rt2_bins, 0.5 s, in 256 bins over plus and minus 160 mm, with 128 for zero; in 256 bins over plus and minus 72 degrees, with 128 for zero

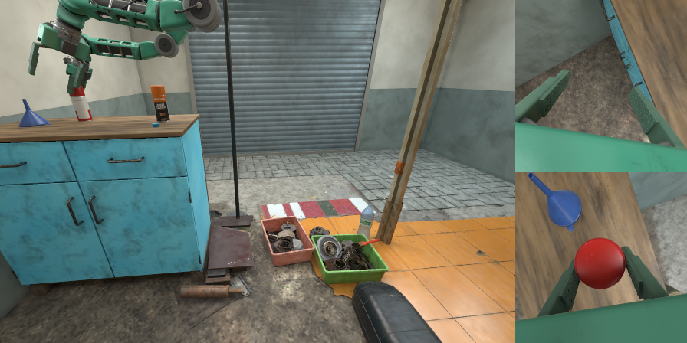R 578 -213 1067, 47 -4 -88, -8 -100 0, 64. L 333 232 1135, 50 5 -86, -55 -75 -36, 102. Base. Camera -255 1060 1128, -8 -91 -40, -100 9 -1

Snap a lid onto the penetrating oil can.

0 128 128 137 128 128 128 121 128 128 128 128 128 128 6 128 128 128
